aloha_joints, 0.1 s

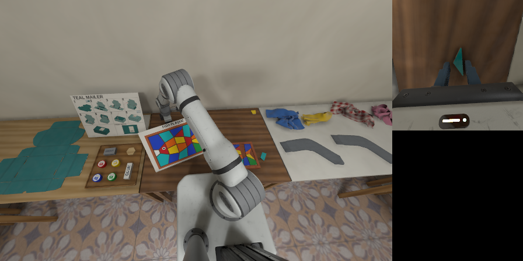R joints -29 62 81 0 37 102, 605 304 32, 0 0 -100, -96 -29 0, 31. Torso joints 601. Base. Camera -5 145 820, 56 -4 -83, -8 -100 0
[-0.507, 1.075, 1.417, 0.006, 0.648, 1.774, 0.28, 0.601, 0.000, 0.000, 0.000]

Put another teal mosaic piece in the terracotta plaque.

[-0.508, 1.099, 1.409, 0.006, 0.632, 1.775, 0.28, 0.601, 0.000, 0.000, 0.000]
